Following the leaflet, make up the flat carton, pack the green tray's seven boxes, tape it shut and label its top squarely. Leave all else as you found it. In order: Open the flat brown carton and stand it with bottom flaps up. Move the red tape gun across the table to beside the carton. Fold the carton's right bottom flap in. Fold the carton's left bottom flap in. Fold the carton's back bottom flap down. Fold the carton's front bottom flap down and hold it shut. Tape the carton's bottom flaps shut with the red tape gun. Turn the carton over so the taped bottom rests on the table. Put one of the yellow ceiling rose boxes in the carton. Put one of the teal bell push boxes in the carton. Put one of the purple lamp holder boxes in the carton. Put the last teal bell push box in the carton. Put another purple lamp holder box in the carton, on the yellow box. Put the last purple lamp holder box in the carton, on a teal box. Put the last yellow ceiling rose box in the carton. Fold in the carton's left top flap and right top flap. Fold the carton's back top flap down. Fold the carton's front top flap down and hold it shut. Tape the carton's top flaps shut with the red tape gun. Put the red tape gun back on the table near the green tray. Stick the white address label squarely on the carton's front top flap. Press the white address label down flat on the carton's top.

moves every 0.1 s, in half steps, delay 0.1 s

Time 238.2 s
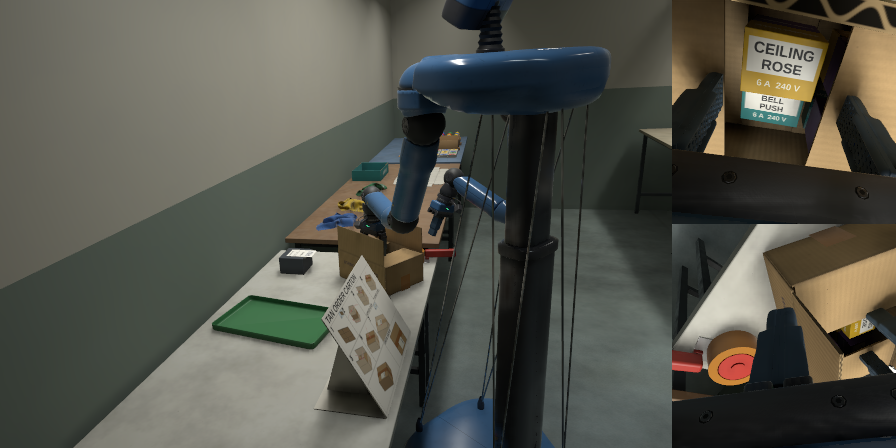C518 R581667717461592494427465441000e647639662 L526686720500600501438499579093e547628643

R425492584484498510500
R418494585486498509500
R417494584486500509500
R416492582487500510500
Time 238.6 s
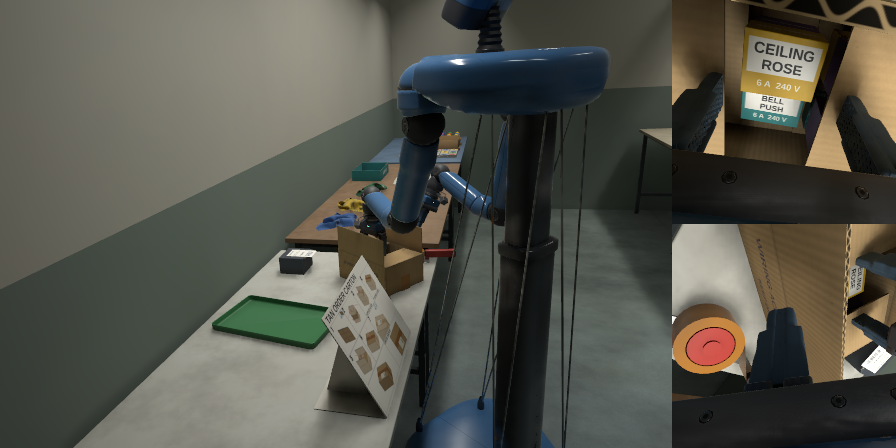C518 R565666735455587482431453445000e632637685 L526687720500600501438499579093e547628643

R438494560490500507500
R473496527
hold
hold
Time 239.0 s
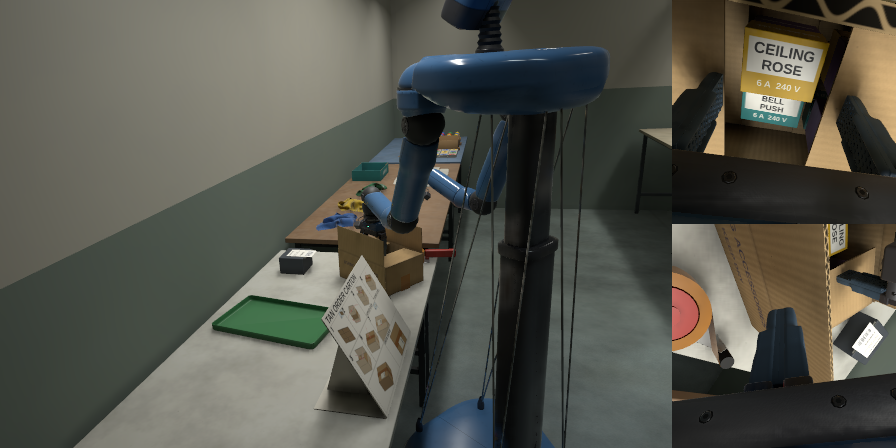C518 R555665746452584476433447448000e626633694 L526687720500600501438500579093e547628643

hold
hold
R490502487
R479502476
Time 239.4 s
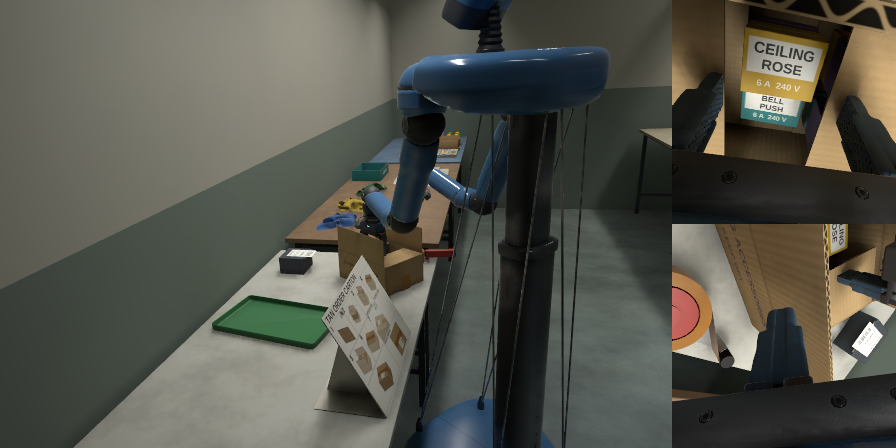C518 R555665746451584477433447448000e626633694 L526687720500600501438499579093e547628643

R469504469
R466508469
R463514469
R464520470
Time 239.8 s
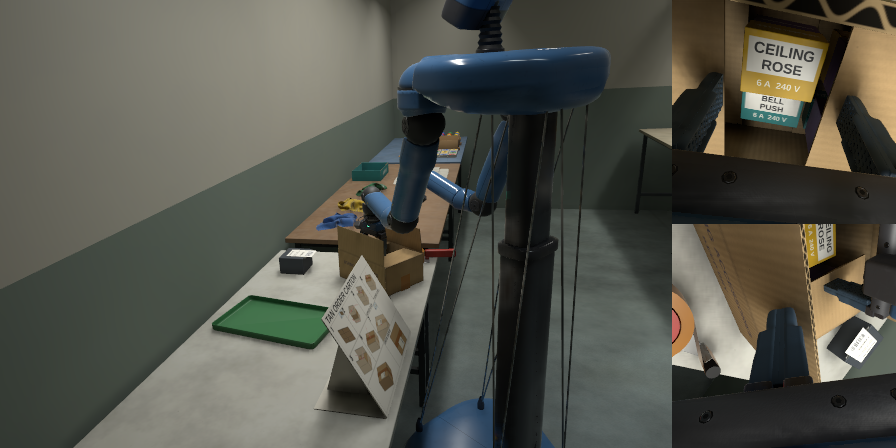C518 R548666740451584477433447448000e624634691 L526687720500600501438499579093e547628643

R466530472
R469538475500500500500
R474542478
R480544483
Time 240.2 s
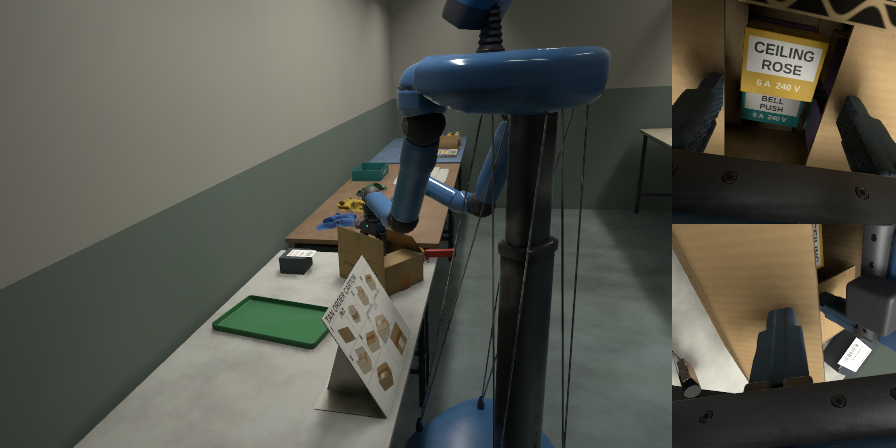C518 R541671734451584477433447448000e623634689 L526687720500600501438499579093e547628643

R487544487
R493542493
R499542496
R501540499
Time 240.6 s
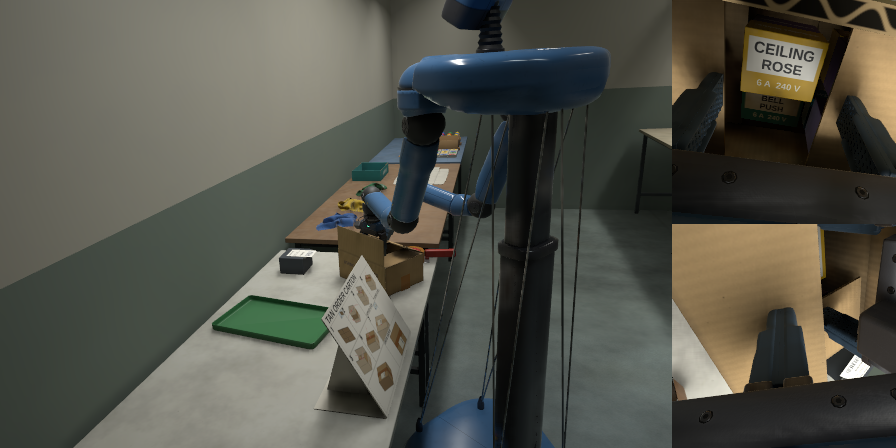C518 R538679731450584477433446448000e623634688 L526687720500600501438499579093e547628643

R504534501 L500504497497500500500
R506528503 L500496497497500500481
R506518503 L503460497499498499500
L506422494501494499500
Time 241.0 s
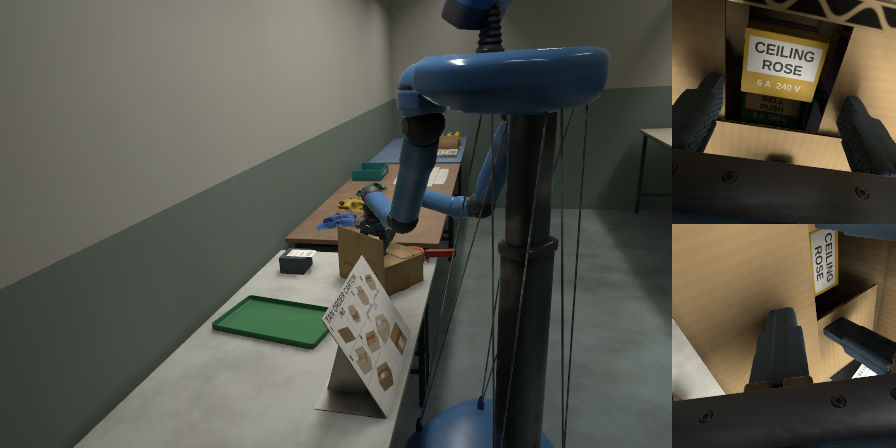C518 R537684731450584477433446449000e623634688 L526685720500600500438500579093e547628642

R506510503 L506416494507480499500
L506434491510464499500
L507448490516454499500
L507454490518448498500
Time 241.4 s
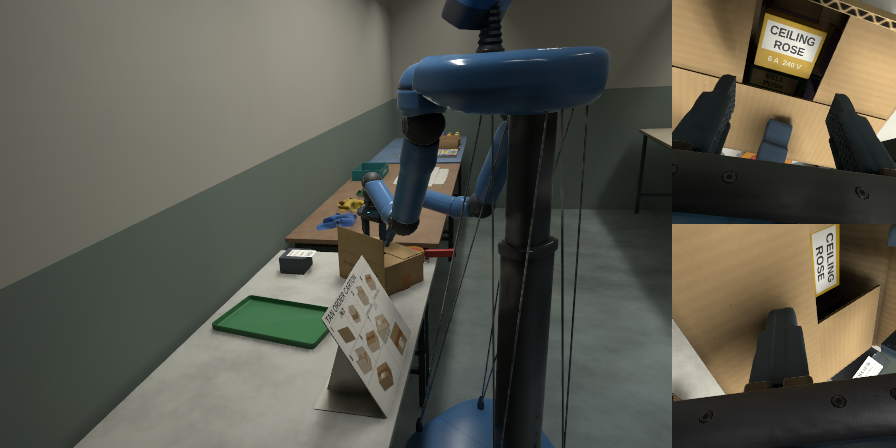C518 R537684731450584477433446449000e623634688 L528669718500600507424495565074e548631638

L508458486520444497500
L507460484520442497500
L506464483520442497500
L504468482520442497500
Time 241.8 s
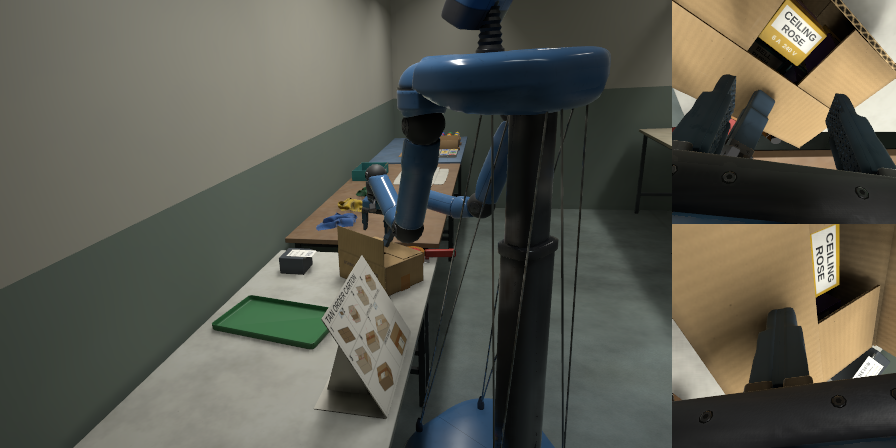C518 R537684731450584477433446449000e623634688 L529659714496597522404490526074e551634630

L501474476520442497500
L497480472520442497500
L494488463520442497500
L491496458520442497500
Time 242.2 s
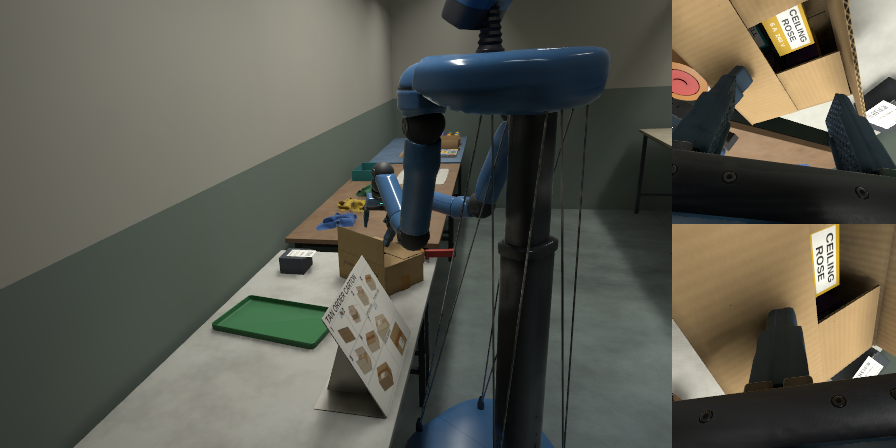C518 R537684731450584477433446449000e623634688 L529654708486593533402491481074e554637619

L488502455520442497500
L488510458517448497500
L493542470511464497500
L497568486506480500500
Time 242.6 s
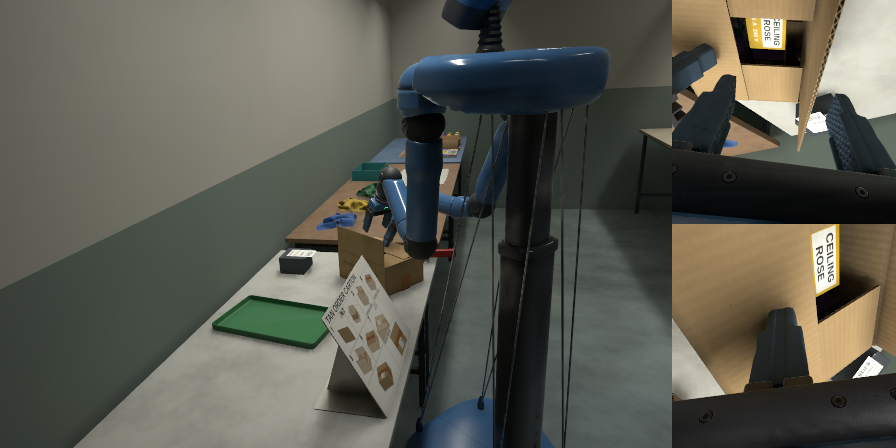C518 R537684731450584477433446449000e623634688 L527655698473589537418499443074e558639605

L506558503
L516530515
L527514521500500500500
L531508525
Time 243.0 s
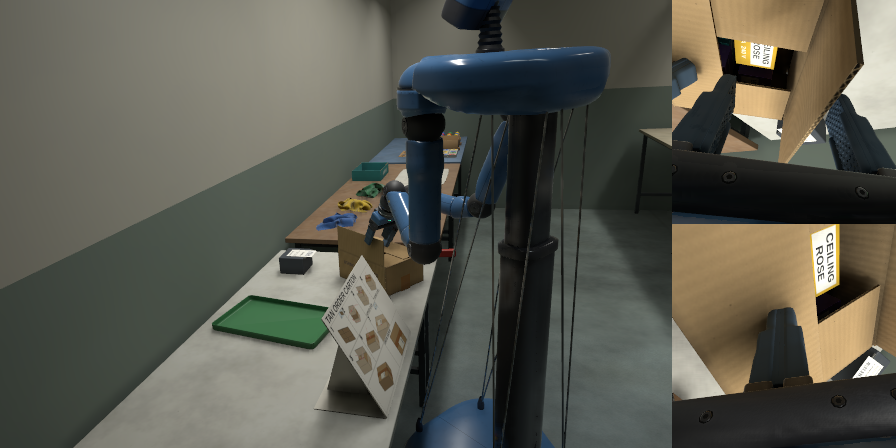C518 R537684731450584477433446449000e623634688 L529666699471588537421500439074e558639603

L531508525
L530512527
L528518525
L527522524
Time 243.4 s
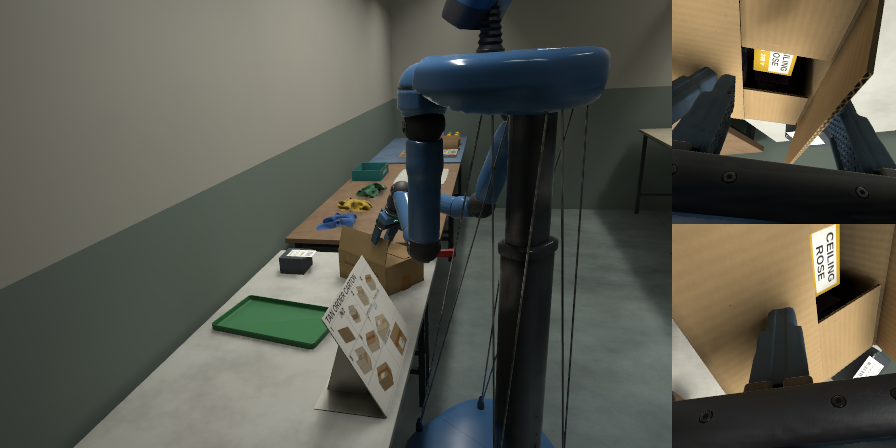C518 R538684731450584477433446448000e623634688 L535667703470588537421499438075e558639607

L524526521
L521530521
L518534518
L514536514
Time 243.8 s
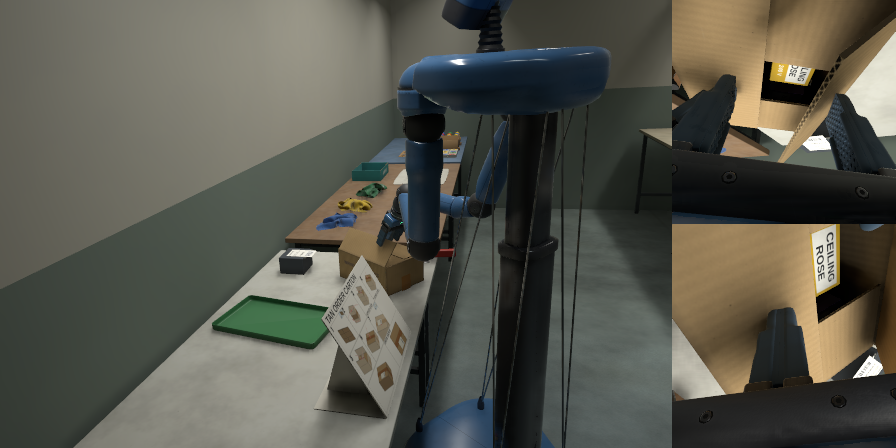C518 R538684731450584477433446448000e623634688 L540672707470588537421499438075e558639609

L511538511
L509540508
L506540506
L501540501
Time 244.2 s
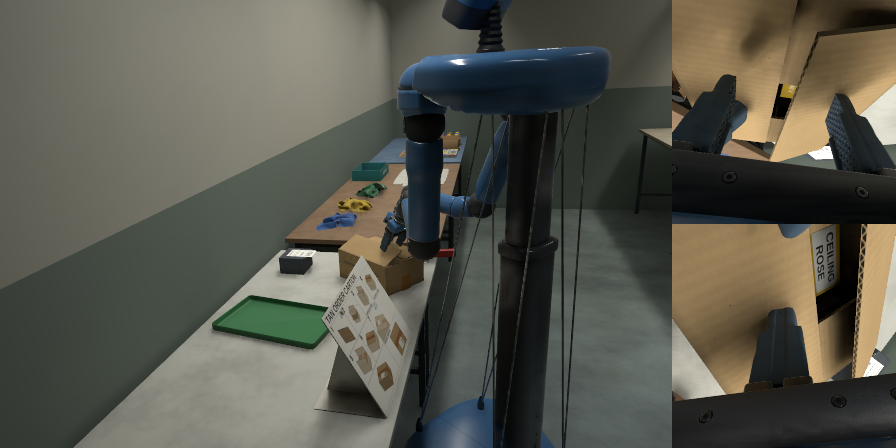C518 R538684731450584477433446448000e623634688 L542679710470588537421499439074e559639609

L497538500
L497532500
L496520499
L496520499
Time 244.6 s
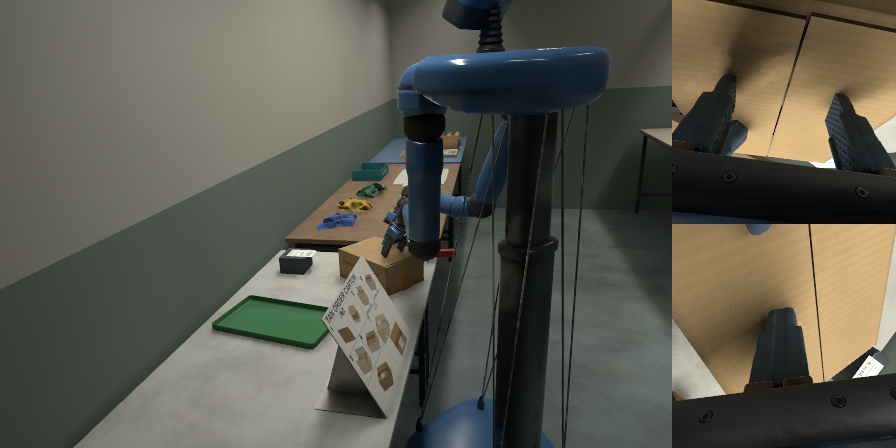C518 R538684731450584477433446448000e623634688 L543683710471588538421500439074e559639608

hold
hold
R521472515499506496540
R538438532494514494540
R537442539487530493540
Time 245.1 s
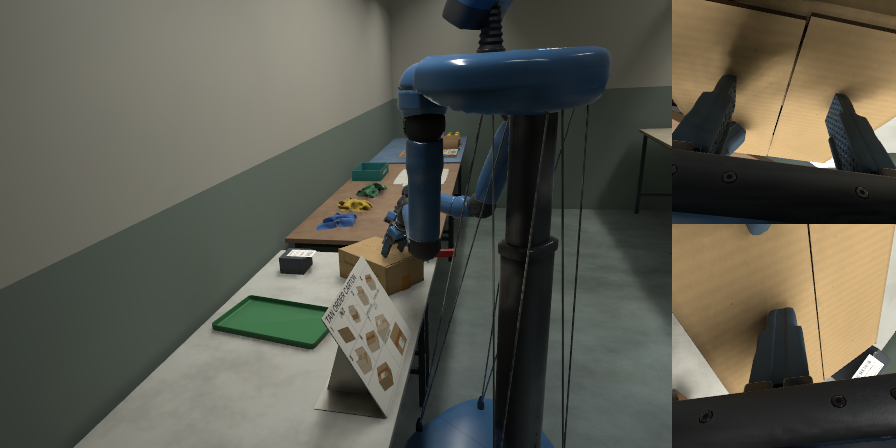C518 R541679733451584478431447451000e624634688 L543683710471588538421500439074e559639608

R533468538483544489540
R531492537480552489540
R528506537479554490538
R530514535479554490500
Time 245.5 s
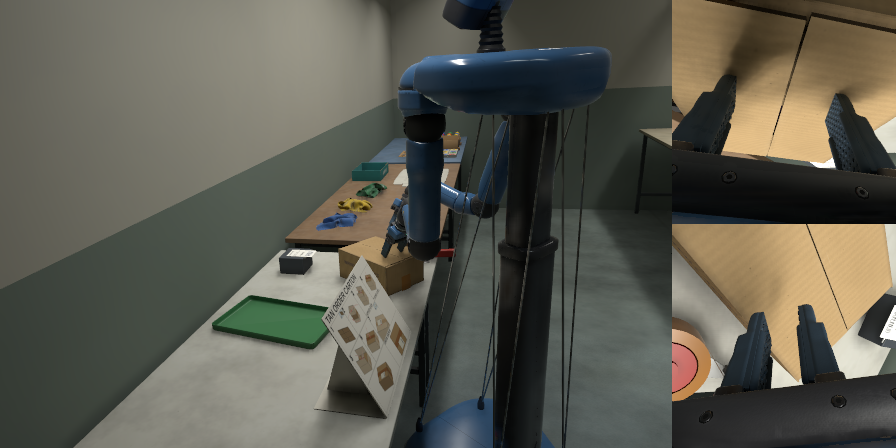C518 R548673741450585484416448484039e627635689 L543683710471588538421500439074e559639608

R531518537479554490500
R531520534479554490500
R531522534479554490500
R531524534479556490500
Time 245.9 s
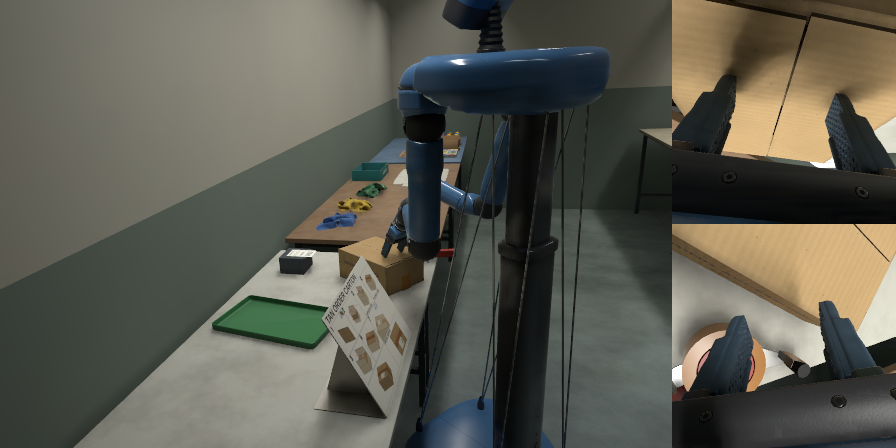C518 R556677748451586490415455528056e629635688 L543683710471588538421500439074e559639608

R533524532479556490500
R534524531479554490500
R533522532479554490500
R533522532480554492500
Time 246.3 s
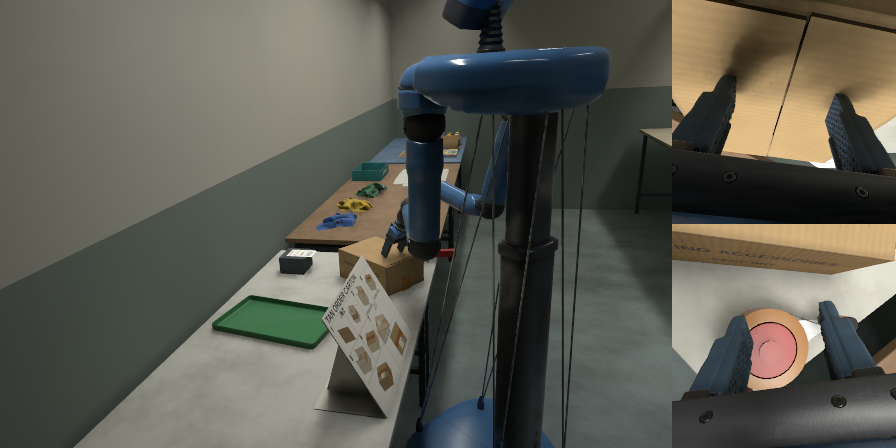C518 R563682754454589496433468567056e631635689 L543683710471588538421500439074e559639608

R534522531480556492500
R536524530480556492500
R534522531482554490500
R533522530480552492500
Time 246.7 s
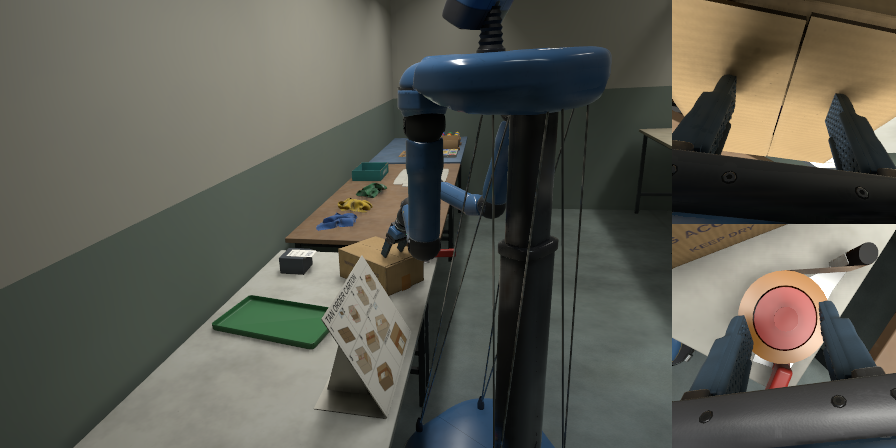C518 R571686761459591501466484593056e632635690 L543683710471588538421500439074e559639608

R531522528482552493500
R530520527484548493500
R527518524487542493500
R517512514491526494500
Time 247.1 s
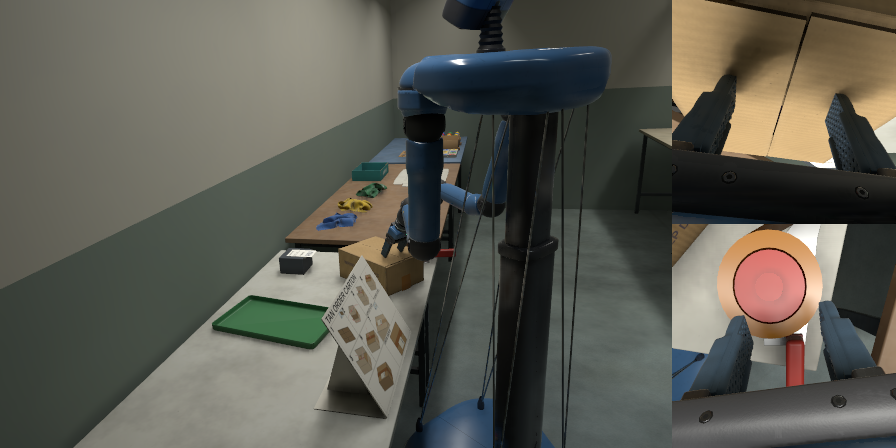C518 R578691766464593503502498600056e632635693 L543683710471588538421500439074e559639608

hold
hold
R496502501500500500500
hold
R501506501
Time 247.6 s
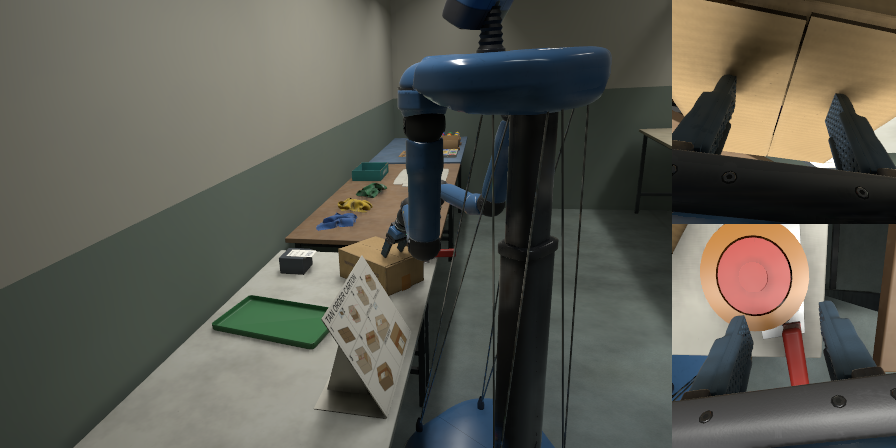C518 R580692767466594503510500600056e632634693 L543683710471588538421500439074e559639608

R520528500
R537552500
R541562498500502500500
R535560498
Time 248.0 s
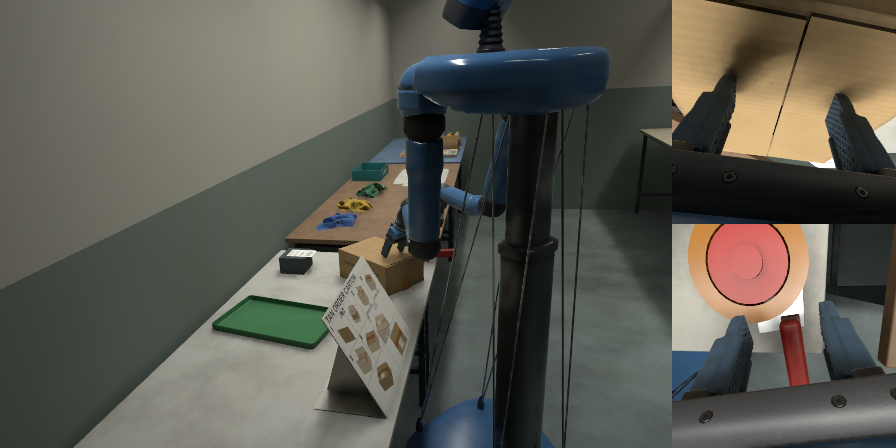C518 R585699767466594503510500600056e635635691 L543683710471588538421500439074e559639608

R524554498
R513548501
R503542503
R500538503
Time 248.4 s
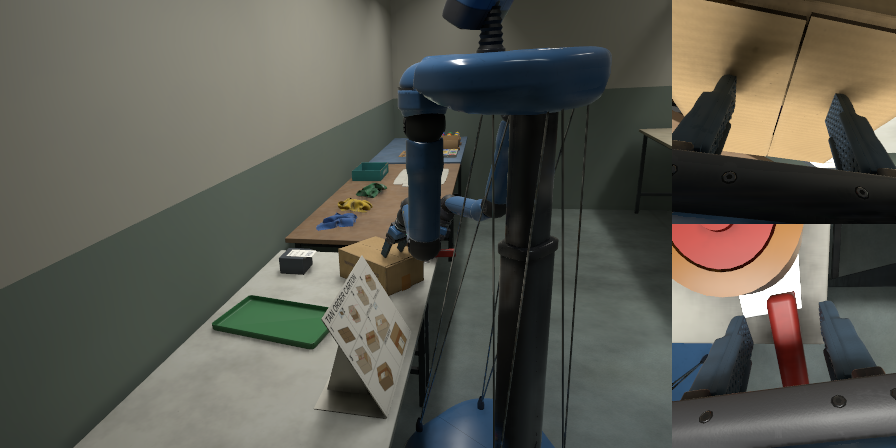C518 R590710766466594504511500599056e635635692 L543683710471588538421500439074e559639608

R499524501
hold
hold
R499500501500500500460
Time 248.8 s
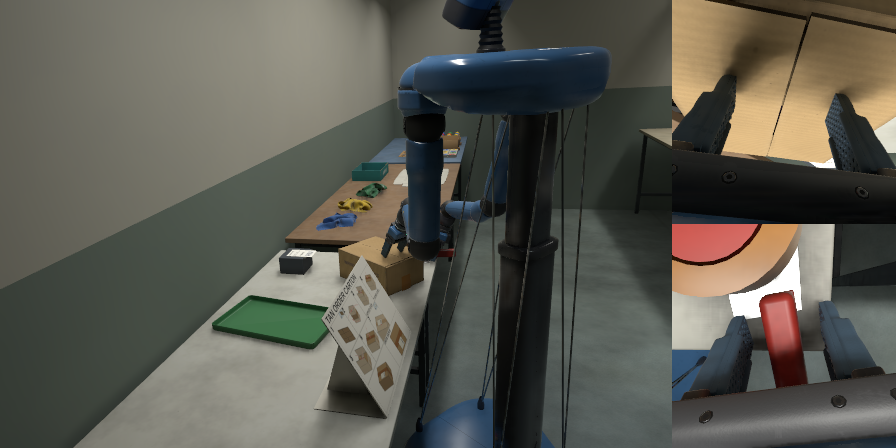C518 R590714766466594504511500599056e635635693 L543683710471588538421500439074e559639608

R499502501500500500460
R499502501499500499460
hold
R499502504500500500468
hold
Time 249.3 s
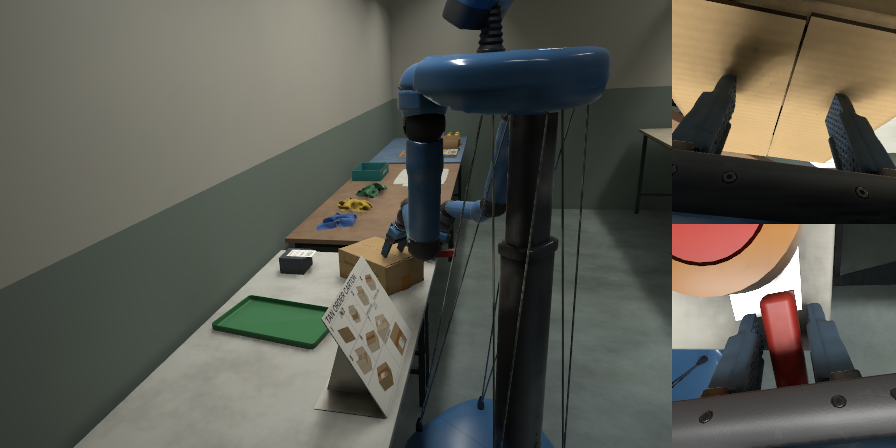C518 R590714766466594504511500599026e635635693 L543683710471588538421500439074e559639608

hold
R497502503
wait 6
R496504504
hold
